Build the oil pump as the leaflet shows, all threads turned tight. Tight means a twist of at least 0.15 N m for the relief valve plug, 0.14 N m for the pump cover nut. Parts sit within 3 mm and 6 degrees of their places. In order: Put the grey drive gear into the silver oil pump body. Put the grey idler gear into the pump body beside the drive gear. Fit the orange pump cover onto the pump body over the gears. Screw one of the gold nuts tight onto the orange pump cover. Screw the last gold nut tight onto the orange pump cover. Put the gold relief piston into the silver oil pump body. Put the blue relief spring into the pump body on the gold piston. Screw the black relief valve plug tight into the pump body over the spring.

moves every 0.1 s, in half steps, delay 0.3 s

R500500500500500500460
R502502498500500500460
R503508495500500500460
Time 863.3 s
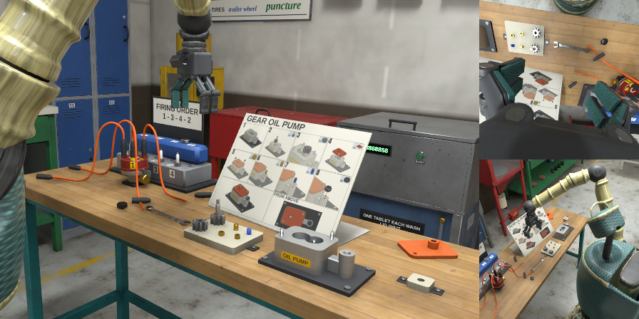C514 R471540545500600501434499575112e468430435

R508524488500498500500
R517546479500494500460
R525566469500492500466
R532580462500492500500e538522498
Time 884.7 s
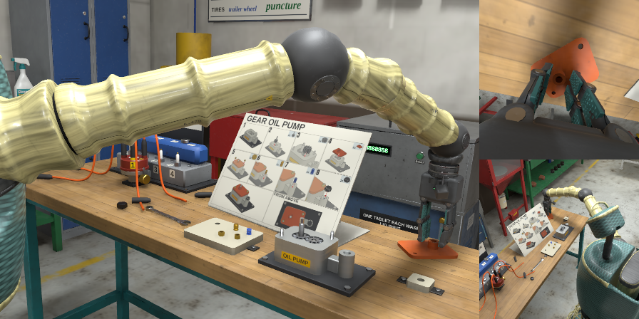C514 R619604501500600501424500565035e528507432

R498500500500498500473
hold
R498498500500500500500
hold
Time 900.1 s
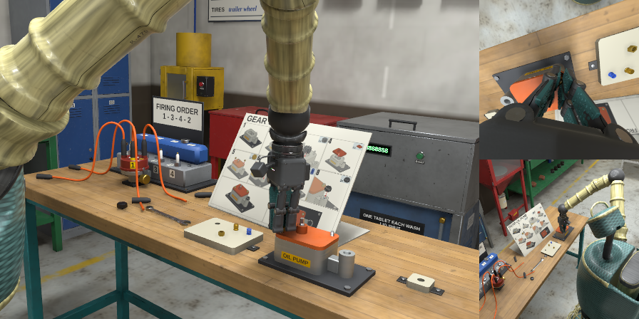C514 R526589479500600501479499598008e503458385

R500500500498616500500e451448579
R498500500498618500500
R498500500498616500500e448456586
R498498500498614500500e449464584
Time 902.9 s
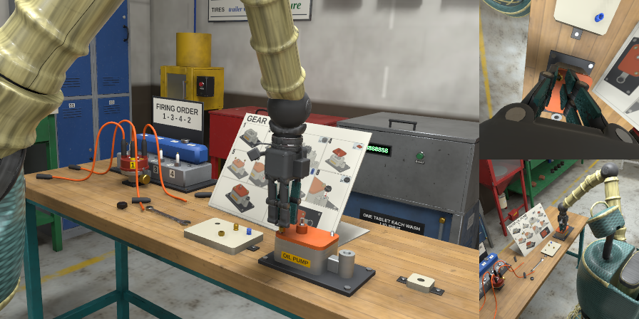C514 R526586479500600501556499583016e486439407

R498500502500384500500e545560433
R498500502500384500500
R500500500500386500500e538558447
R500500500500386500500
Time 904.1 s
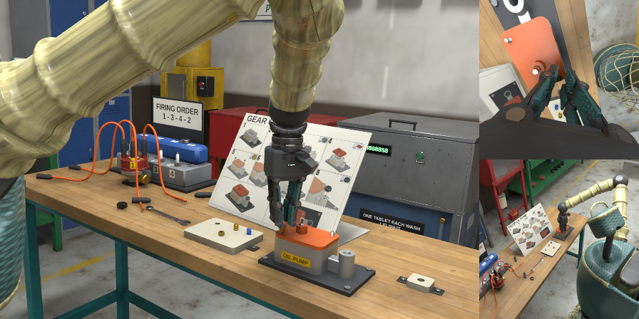C514 R526585478500600501412501453016e511476370

R498500500500394500500
R498500500500396500500e510530486
R498498500500396500500
R500500500500398500500e510528488
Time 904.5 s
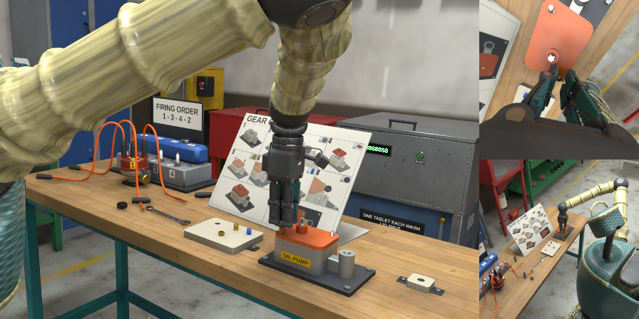C514 R526585478500600501472501404016e514482367

R500500500500398500500
R498502502500398500500
R498506500500396500500e509526492
R498510500500408500500e510534490
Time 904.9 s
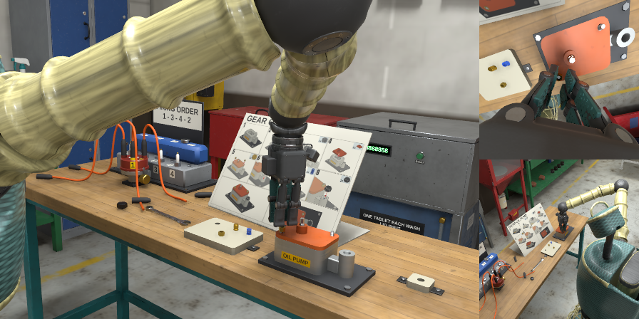C514 R526585478500600501547501412016e516488364

R500518500500440500500e511534492
R500518502500468500484e510526496
R498510502500488500500e504510499
hold
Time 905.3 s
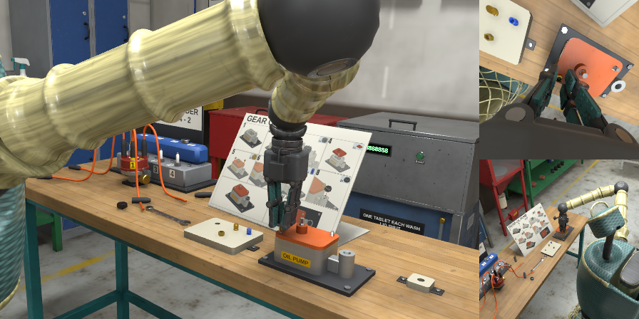C514 R526588478500600501591500458016e518495363

R500498500500500500500
R500498500500504500500
R500498500500514500500
R500498500500536500500
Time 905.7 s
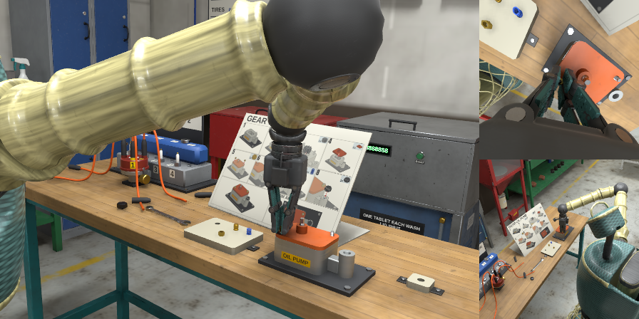C514 R526589478500600501593501463008e519496363

R500498500500570500500
R500498500500594500500e496486503
R500498500500600500500
R500498500500600500500e495482505
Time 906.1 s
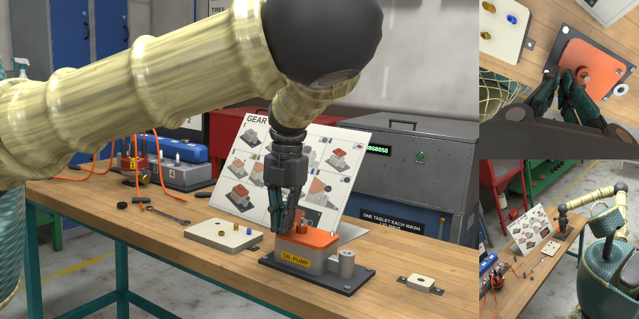C514 R526589478500600501578501438008e518494364

R500498500500602500500
R500498500500602500500e493480507
R500498500500602500500
R500498500500602500500e491476510
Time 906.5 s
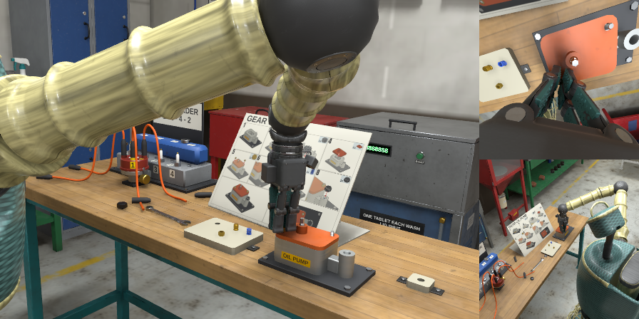C514 R526589478500600501523501403008e518492364

R500498500500604500500e492478514
R500498500500604500500
R500498500500606500500e490474514
R500498500500608500500
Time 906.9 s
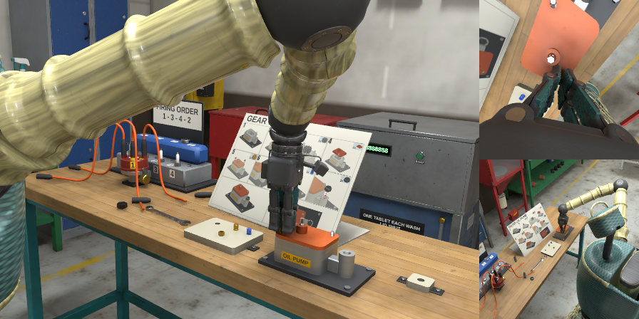C514 R526589478500600501441501419008e516485367

R500498500500606500500e489470516
R500498500500604500500
R500498500500608500500e487466518
R500498500498606500500
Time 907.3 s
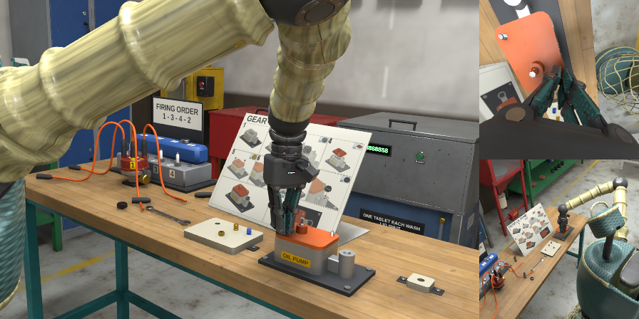C514 R526589479500600501401500486008e513479370

R502498500500606500500e482460527
R502498500500610500500
R502498500500612500500e477454534
R502498500498612500500
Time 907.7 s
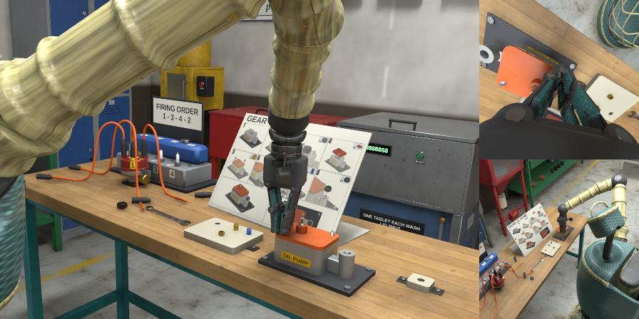C514 R526589479500600501421499561008e510471375

R502498500498612500500e471448544
R502498500500614500500
R502498500500614500500e463444555
R502498500498616500500e460442564
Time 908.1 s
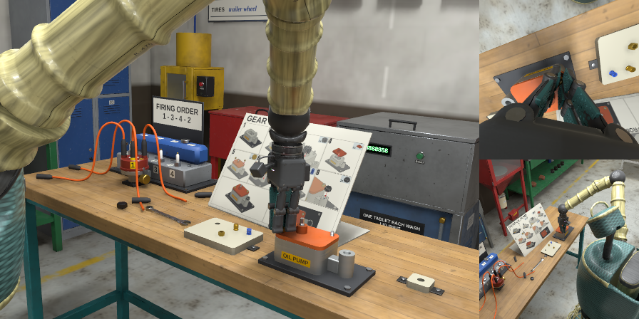C514 R526589479500600501483499598008e506463381

R502500500498618500500e458442572
R502500500498618500500e453444579
R502500500498618500500e449448584
R502500500498614498500e449454584
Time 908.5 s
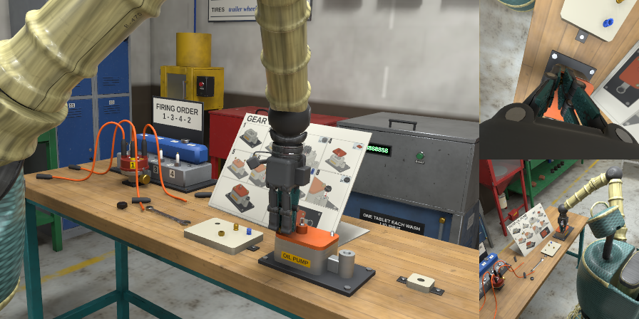C514 R526590479499600502564499577008e499452392

R502500500498610498500
R502500500498588500500
R502498500498552500500
R502498500498524498510e478488538
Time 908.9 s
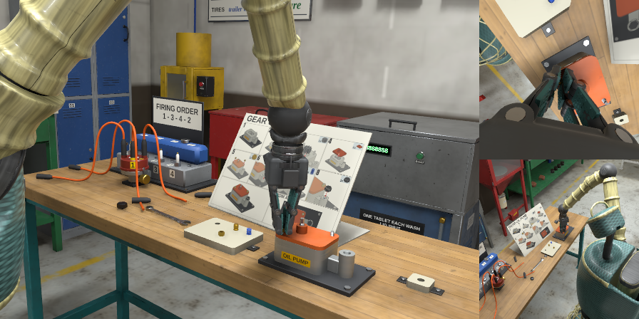C514 R526590479499600502600501491008e486439412

R502498500498514498508e480490536
R502498500498510500500e484492527
hold
hold
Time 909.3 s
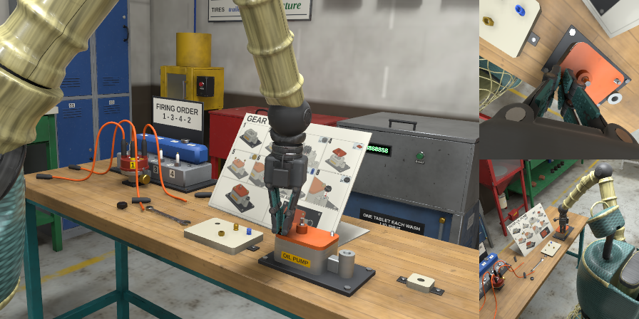C514 R526590479500600501594501465016e481436421

hold
hold
R498500502
hold
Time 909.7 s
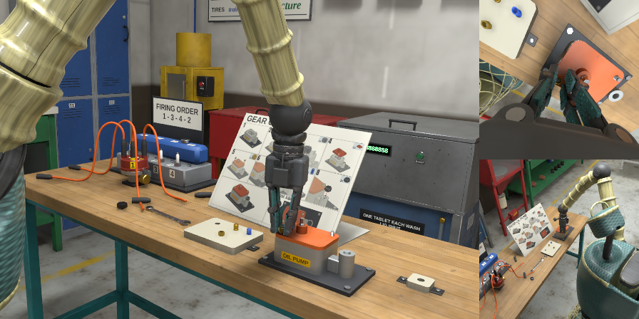C514 R526590479499600501593501463016e480436422

hold
R500488500500490500500e490492500
R500478500500472500500e485488492
R498478500500440498500e504498465
R498486500500412500500e529514434
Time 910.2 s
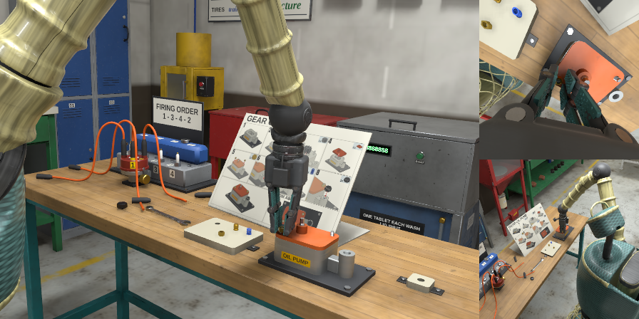C514 R526590479499600501593501464016e479435423

R502496498500394500500e545528419
R502500498500386500500
R498500500500384500500e553544416
R498500502500382500500
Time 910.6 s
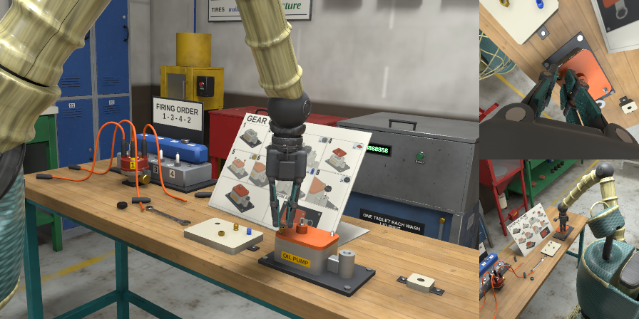C514 R526586479500600501599500514016e484437411

R500500500500382500500e552556422
R500500500500384500500
R498500500500384500500e545562431
R498500502500384500500
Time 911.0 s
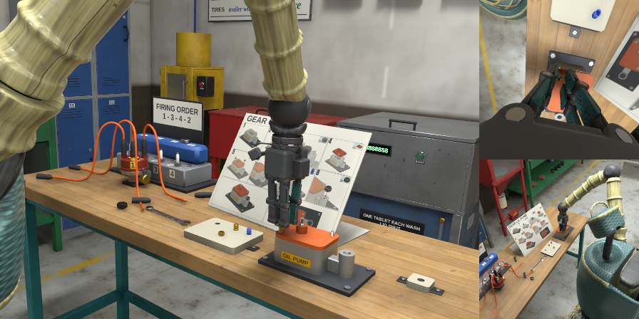C514 R526586479500600501552499585016e495448394

R498500500500384500500e538560447
R500500500500388500500
R498500500500392500500e530552460
R498500502500392500500
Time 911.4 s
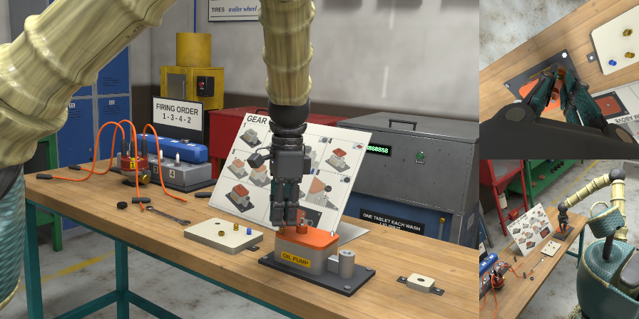C514 R526585479500600501478499597016e502457383

R500500500500394500500e521546470
R500500500500394500500
R498498500500392500500e518544475
R498498500500394500500
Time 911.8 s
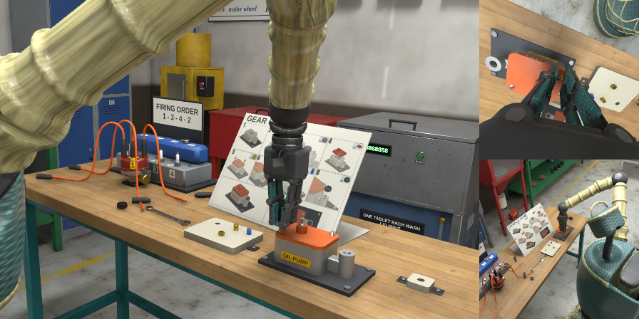C514 R526585479500600501409500541016e509471373

R498500500500394500500e515538481
R498500502500394500500
R498500500500394500500e512532486
R498500500500396500500
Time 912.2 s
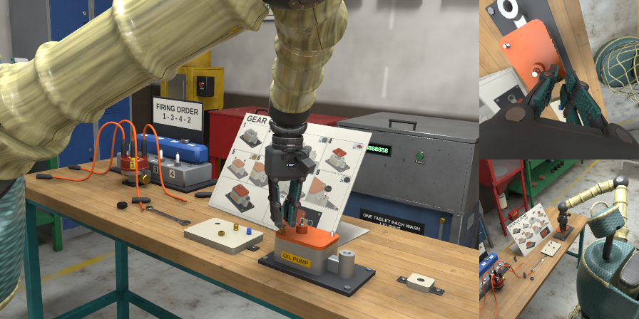C514 R526585478500600501407500463016e513479368

R500500500500398500500e510530488
R500498502500398500500
R498500500500398500500
R498500500500398500500e508526488
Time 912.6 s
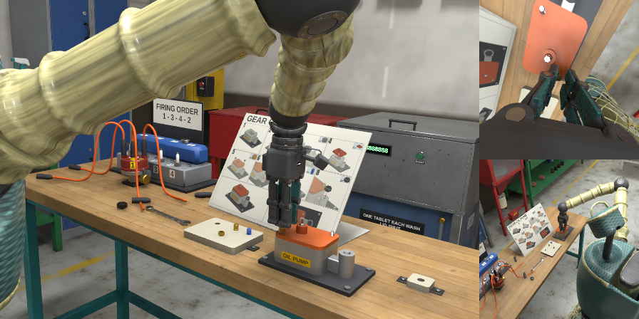C514 R526585478500600501462501407016e515486365

R498498500500398500500
R500502500500398500500
R500506502500398500500e509524494
R498512502500406500500
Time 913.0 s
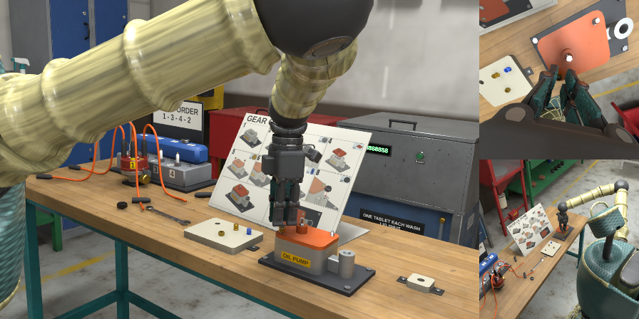C514 R526585478500600501537501407016e517491363

R500518500500436500500e511532494
R498520500500466500484e509528494
R498512500500484500500
hold
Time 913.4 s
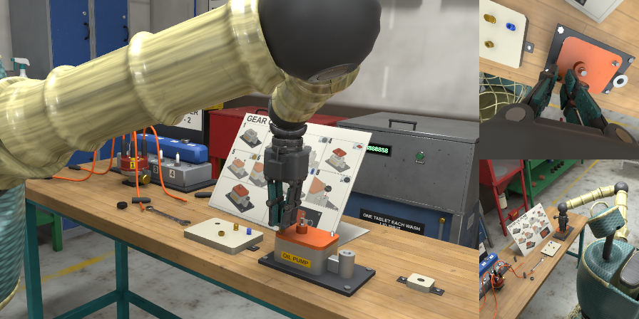C514 R526587478500600501586500449016e518494363

R500500500
R500500500500504500500
R500500500500514500500
R500500500500532500500
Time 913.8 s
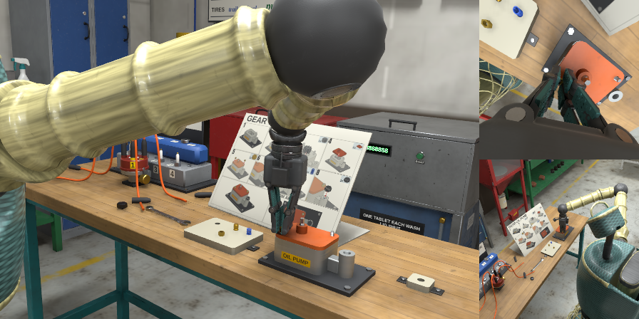C514 R526589478500600501593500463008e519498363

R500500500500566500500
R500500500500592500500e496488503
R500500500500602500500
R500500500500602500500e496486503
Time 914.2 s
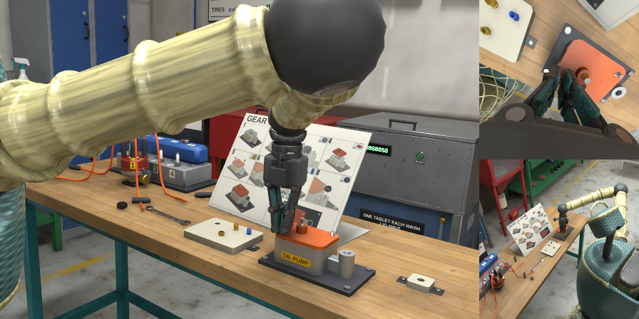C514 R526589478500600501585501447008e519496363

R500500500500602500500
R500500500500604500500e495484505
R500500500500602500500
R500500500500600500500e493478507
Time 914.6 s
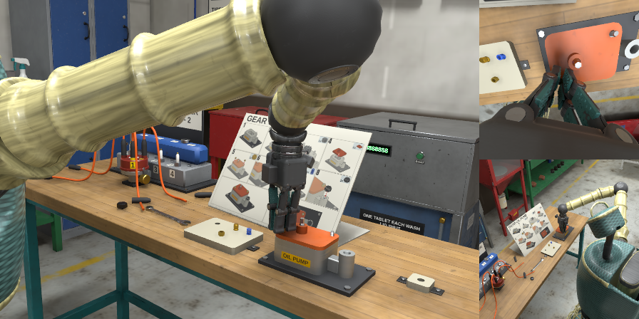C514 R526589478499600501525501403008e518493364

R500500500500602500500e493478509
R500500500500602500500e493480509
R500500500498602500500
R500500500498604500500e494478511
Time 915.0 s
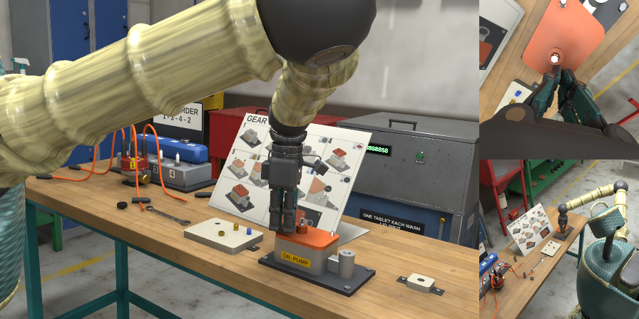C514 R526589478500600502451501413008e517489365

R500500500500604500500
R500500500500606500500
R500500500498608500500e489466518
R500500500498608500500
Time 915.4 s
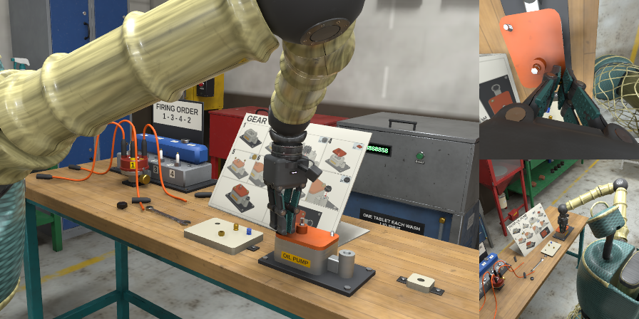C514 R526589478500600502404500472008e515484368

R500500500498606500500e487466520
R500500500498608500500
R502500498498606500500e484460525
R502500498498608500500
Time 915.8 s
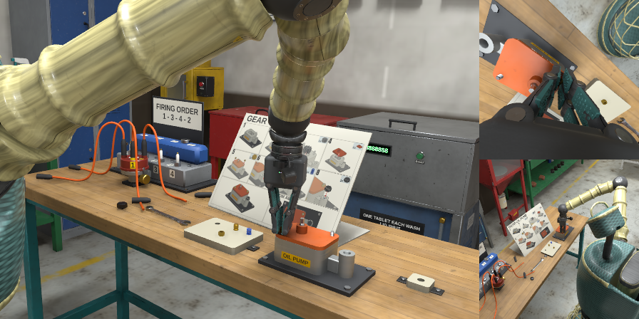C514 R526589479500600502409499541008e513478370

R502500498498608500500e479456534
R502500500498610500500
R502500500498612500500e475450543
R502500500498612500500
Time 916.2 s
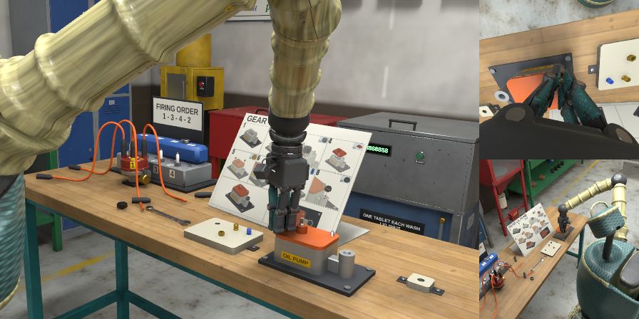C514 R526589479500600502476498597008e508467378

R502502500498616500500e467444554
R502502500498616500500
R502502500498618500500e457442570
R502502500498616500500e456446574
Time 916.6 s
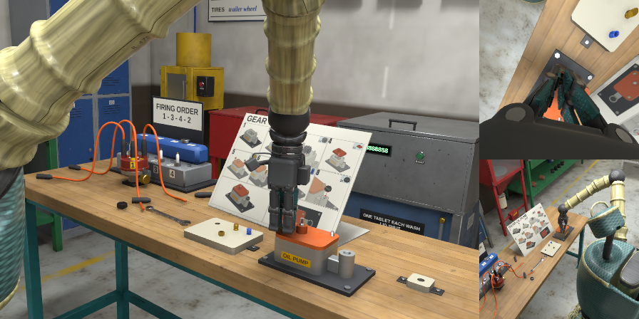C514 R526590479499600502557499582008e502456387

R502502500498612500500e455448579
R502502500498600498500e454456577
R502502500498566498500e462468563
R502502500498532498510e472478549
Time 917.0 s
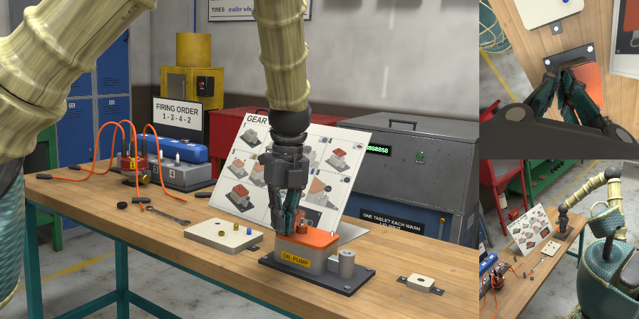C514 R526590479499600502600501509008e493445402

R502500500498516500508e479482542
R502500500498512500500
hold
R498500500500502498500
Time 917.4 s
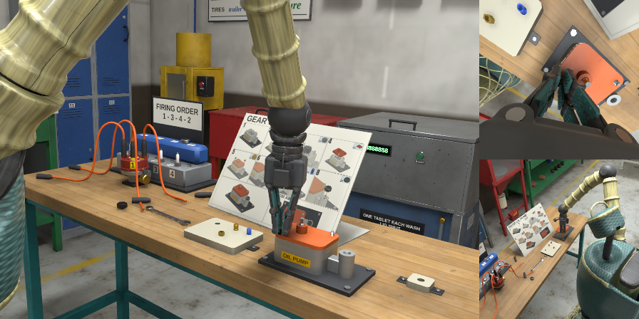C514 R526590479500600502595501468010e488440410

hold
hold
hold
hold
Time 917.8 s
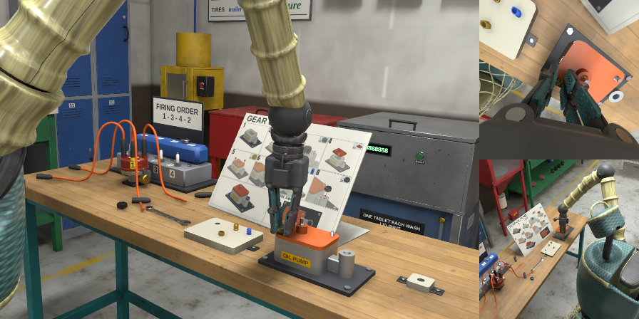C514 R526590479500600501593501463016e486439414

R498488500500488500500e489492504
R498478500500472500500e484488499
R498476500500442500500e504502467
R500484500500412500500e531522434
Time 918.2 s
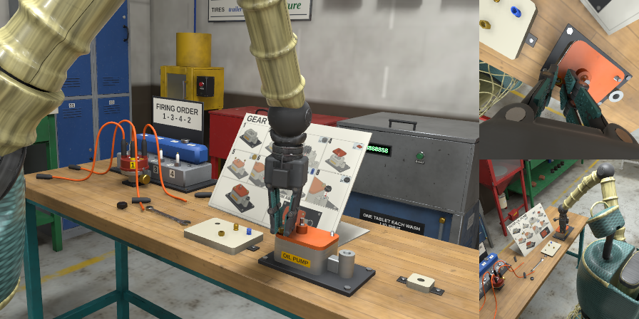C514 R526590479500600501593501464016e485439414

R502494500500394500500e545540421
R500500500500386500500e551550418
R498500502500384500500e552554422
R498500500500384500500e549556429
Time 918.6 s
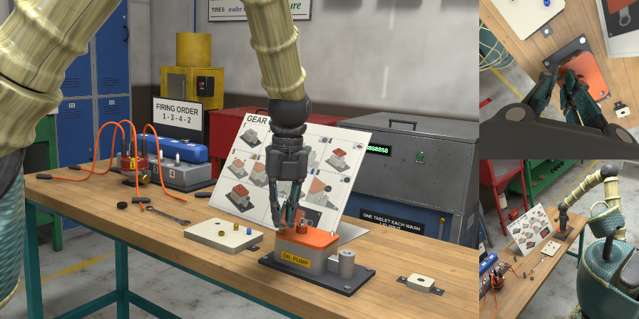C514 R526586478500600501597500525016e489441403

R500500500500382500500e545560433
R500500500500384500500e541560440
R498500502500386500500e538558447
R498500502500390500500
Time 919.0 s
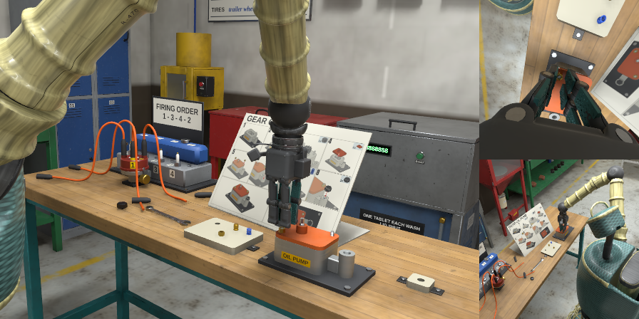C514 R526586479500600501552499585016e497450390

R498500500500392500500e528550461
R498500500500392500500
R500500500500394500500e523548468
R500500500500394500500
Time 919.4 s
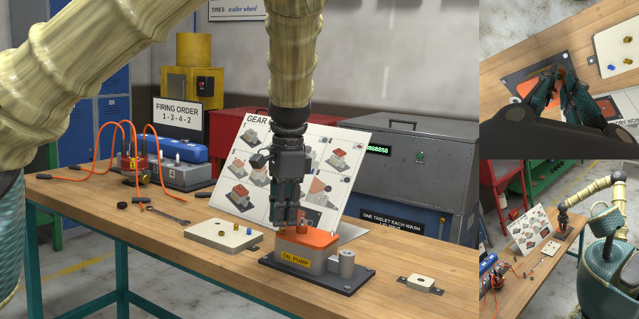C514 R526585479500600501470499595016e505462379

R500500500500392500500e518542473
R498498500500394500500
R498500502500394500500e516538477
R498500502500394500500
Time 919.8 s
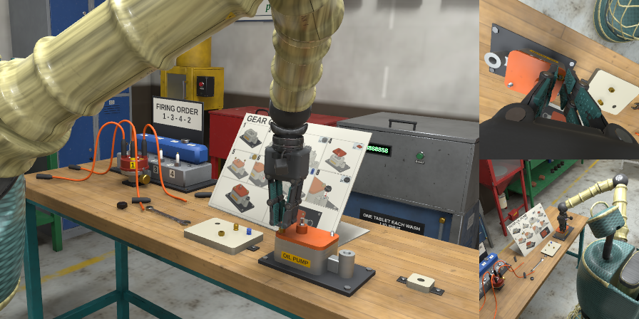C514 R526585478500600501410500544016e510473372

R500500500500394500500e511532484
R498498500500392500500
R498500500500394500500e510530486
R498498500500396500500
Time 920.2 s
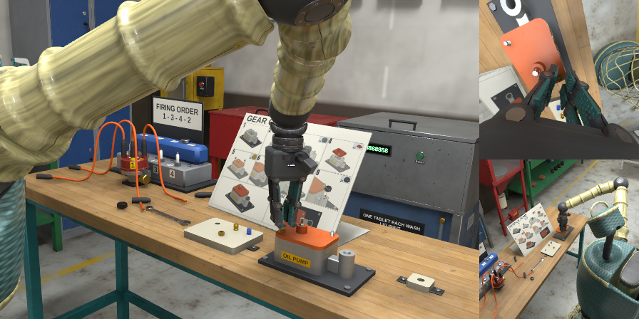C514 R526585478500600501406500466016e513481368

R500500500500396500500e510528488
R500500502500398500500
R498500500500398500500
R498500500500400500500e506524489
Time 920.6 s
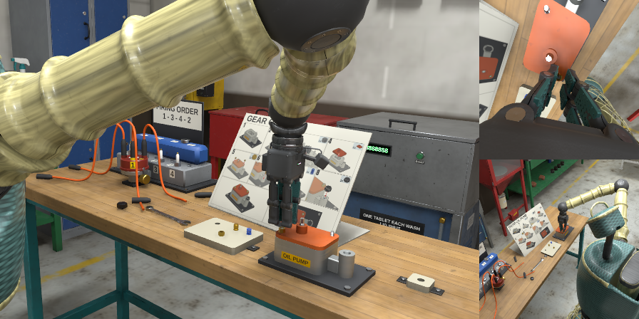C514 R526585478500600501467501406016e516488364

R498498500500398500500
R500500500500398500500
R500504502500398500500e507522493
R498510502500402500500
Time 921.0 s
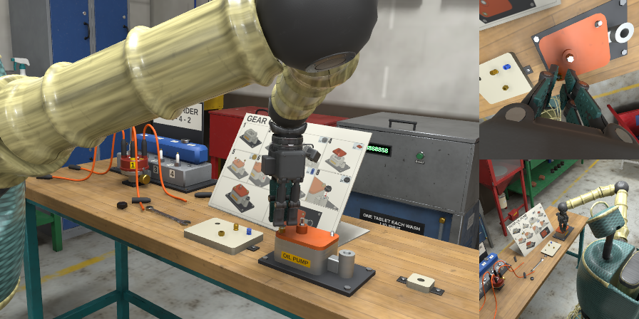C514 R526585478500600501533501406016e517492363

R498520500500428500500e511534494
R498522500500458500484
R500516500500482500500
hold
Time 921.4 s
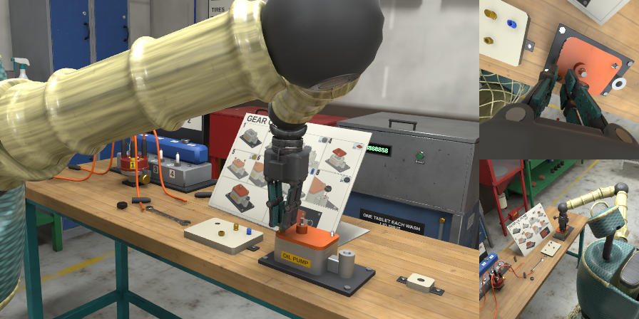C514 R526587478500600501590500456016e519498362

R500502500
R500502500500504500500
R500502500500512500500
R500502500500524500500
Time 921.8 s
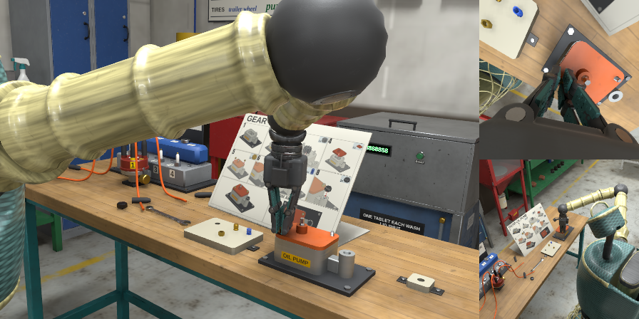C514 R526589478500600501593500463008e520499362

R500502500500554500500
R500502500500584500500e498494500
R500502500500600500500
R500502500500602500500
